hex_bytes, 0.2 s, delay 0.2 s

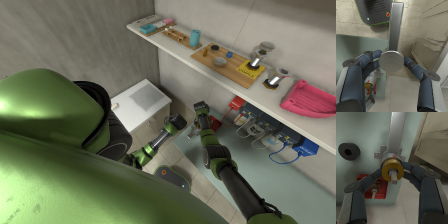R 265 856 403, -6 100 5, -84 -8 54, 39, tips 0 -28 144, 12 28 146, -12 28 146. L 18 786 327, 4 100 -4, -68 6 73, 41, tips 0 30 145, 12 -29 146, -12 -27 146. Base. Camera 976, 0 85 53, 100 0 0

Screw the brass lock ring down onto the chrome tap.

8008008007F679ECFDCF4800800800800800800800800800800800800800800800CA7800800800800800800800800800800800800
